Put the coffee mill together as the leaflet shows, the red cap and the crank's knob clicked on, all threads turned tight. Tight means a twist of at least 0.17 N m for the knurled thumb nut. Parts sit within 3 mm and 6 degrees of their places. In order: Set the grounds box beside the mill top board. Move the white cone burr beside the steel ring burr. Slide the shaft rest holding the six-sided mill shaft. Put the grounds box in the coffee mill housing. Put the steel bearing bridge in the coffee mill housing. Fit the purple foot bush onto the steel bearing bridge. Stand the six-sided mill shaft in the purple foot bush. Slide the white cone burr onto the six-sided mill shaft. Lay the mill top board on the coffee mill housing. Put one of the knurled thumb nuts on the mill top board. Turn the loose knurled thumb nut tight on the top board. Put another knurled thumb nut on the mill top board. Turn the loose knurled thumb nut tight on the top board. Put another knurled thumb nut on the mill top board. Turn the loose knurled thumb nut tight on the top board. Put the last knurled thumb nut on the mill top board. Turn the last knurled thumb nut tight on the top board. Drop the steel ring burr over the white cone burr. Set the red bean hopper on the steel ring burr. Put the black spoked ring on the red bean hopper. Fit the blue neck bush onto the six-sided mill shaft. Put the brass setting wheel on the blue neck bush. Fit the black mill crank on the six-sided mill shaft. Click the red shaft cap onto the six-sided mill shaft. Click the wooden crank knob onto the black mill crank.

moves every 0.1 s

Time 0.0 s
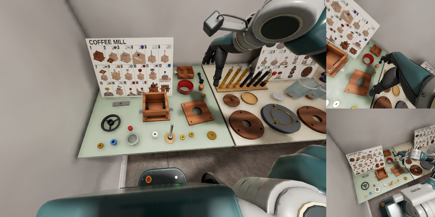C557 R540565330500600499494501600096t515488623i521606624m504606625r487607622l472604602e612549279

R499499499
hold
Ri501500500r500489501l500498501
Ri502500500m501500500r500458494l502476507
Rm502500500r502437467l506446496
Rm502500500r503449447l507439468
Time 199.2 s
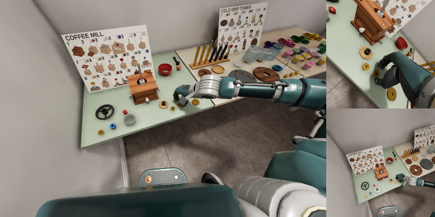C557 R522623338500600499445501583032t515523624i524570626m507570625r490541566l478539559e608551286

R499513499
R499509499
R499505499
hold
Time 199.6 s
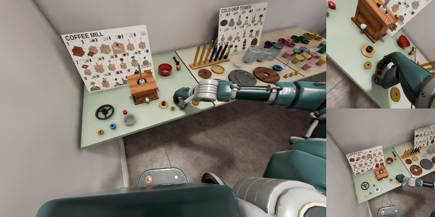C557 R522627338500600499445501583032t515523624i524570626m507570625r490541566l478539559e608553287

hold
Rt500503500i500496500m500497500
Rt500505500i500494500m500495500
Rt500505500i500493500m500495500
R499500499500500500500t500505500i500493499m500495500
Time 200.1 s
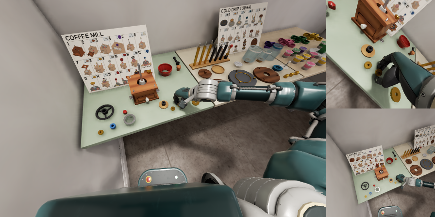C557 R522627338500600499445501583025t515526624i524567626m507567625r490541566l478539559e608553287

Rt500504500i500493499m500495500
Rt500504500i500494500m500495500
Rt500501500i500499500m500499500
Rt500508498i499497499m500497499r500500499
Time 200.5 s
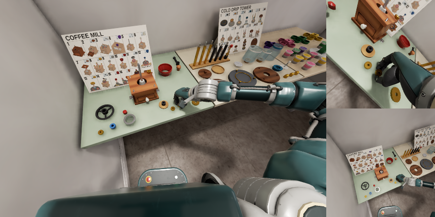C557 R522627338500600499445501583019t515528625i524561626m507562626r490541566l478539559e608553287

Rt501515495i499495497m499495497r500500497l501500497
Rt502518494i498492497m499493496
Rm499492496r500500497
Rt502516495i498490497m500491497r500500497l501501497
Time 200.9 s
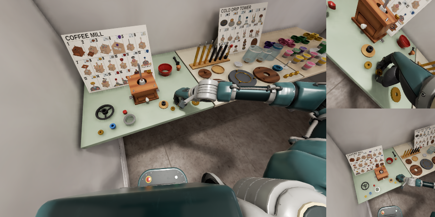C557 R522627338500600499445501583016t515531624i524562625m506563625r490540563l479539557e608553287

Rt501516495
Ri499490497r500500497
Rr500501497l500500498
R499497499
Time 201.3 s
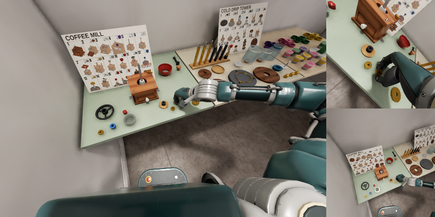C557 R522627338500600499445501583016t515531624i524561625m506562625r490541560l479540554e608553287

R498487499e500491499
R495473501r500501498l500501498
R487460504
R480454507
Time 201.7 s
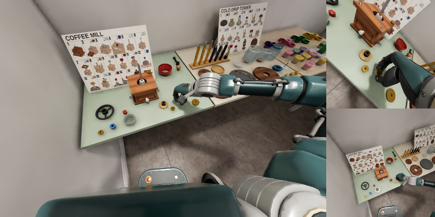C557 R520618339500600499445501583016t515531624i524561625m506562625r490542557l479541552e607549288

R473453510r499501499l500501499
R469455512e478475521
R464459514e473474524
R461464515e468478526
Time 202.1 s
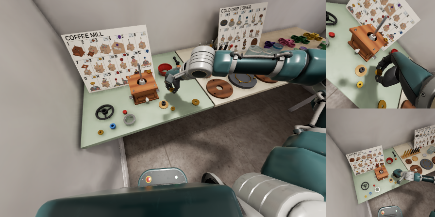C557 R508600344500600499445501583016t515531624i524561625m506562625r490543556l478542551e598539296

R456474517e463483528
R454486517e461488528
R462502514
R474512509
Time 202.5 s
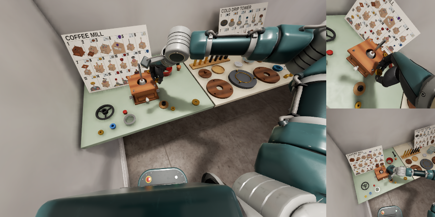C557 R491594351500600498445501583016t515531624i524561625m506562625r490543556l478542551e583534307

R488514504
R496508500
R499503498
hold
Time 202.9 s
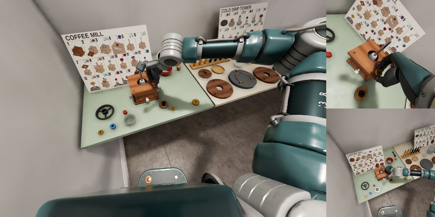C557 R488598352500600499445501583016t515531624i524561625m506562625r490543556l478542551e580536309

R499500499
hold
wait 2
R499502499
R499504499
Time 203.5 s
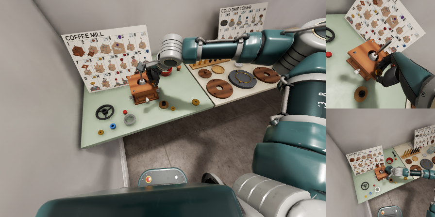C557 R488598352500600499445501583016t515531624i524561625m506562625r490543556l478542551e580536310

R500504498
R500503498t503516495m500491496
R499503499
R499503500
